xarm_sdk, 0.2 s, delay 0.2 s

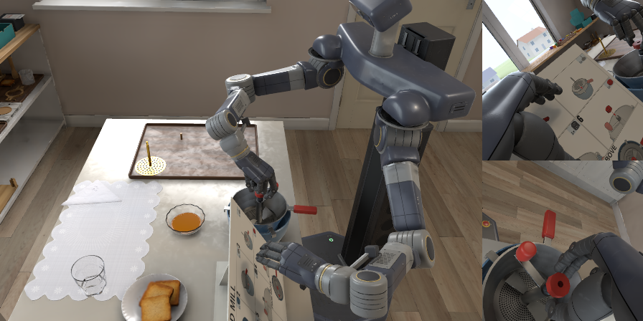R 424 102 182, 0 0 -100, -74 68 0, 35, tips 15 22 124, 24 72 126, 7 72 125, -10 40 66, -22 39 59. L 473 408 221, 15 -48 -87, -51 72 -48, 96, tips 15 12 123, 21 -106 124, 4 -106 125, -13 -107 122, -28 -104 102. Base. Camera 771 953 992, -25 -75 -61, -95 31 2
right.set_servo_cartesian([424.3, 101.8, 182.5, 179.9, -0.3, -132.5])
right.set_gripper_position(306)
right.move_thumb(15.2, 22.2, 124.0)
right.move_index(23.6, 72.1, 125.6)
right.move_middle(6.6, 71.5, 125.5)
right.move_ring(-10.1, 40.0, 65.9)
right.move_little(-21.7, 38.8, 59.3)
left.set_servo_cartesian([473.1, 407.7, 220.8, -150.9, -8.0, -149.1])
left.set_gripper_position(850)
left.move_thumb(15.1, 12.0, 123.1)
left.move_index(21.1, -105.7, 124.2)
left.move_middle(4.0, -106.2, 125.3)
left.move_ring(-12.5, -106.9, 121.5)
left.move_little(-28.1, -104.4, 102.2)
base.move(0.0, 0.0, 0.0)

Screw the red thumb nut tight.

right.set_servo_cartesian([423.2, 102.0, 182.5, 180.2, 0.2, -136.3])
right.set_gripper_position(90)
right.move_thumb(15.2, 29.5, 124.0)
right.move_index(23.6, 63.9, 125.2)
right.move_middle(6.6, 63.8, 125.1)
right.move_ring(-10.1, 39.9, 65.8)
right.move_little(-21.4, 38.8, 59.3)
